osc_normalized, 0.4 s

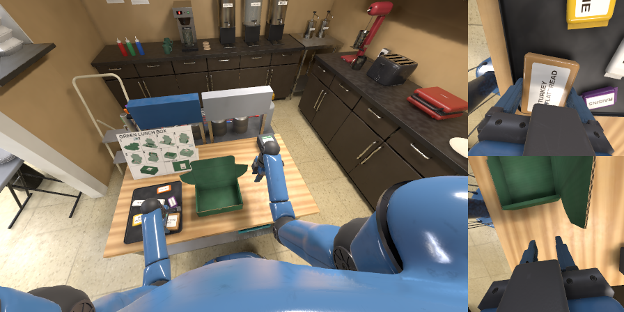R 497 -212 164, 1 17 -99, 100 -1 0, 38. L 396 288 19, 0 0 -100, 99 -13 0, 85. Base. Camera 104 -14 896, 60 -12 -79, -19 -98 0

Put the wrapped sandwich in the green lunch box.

[0.000, 0.000, 0.000, 0.000, 0.000, 0.000, 0.19, 0.001, 0.000, 0.082, 0.000, 0.000, 0.000, -0.68, 0.000, 0.000, 0.000]
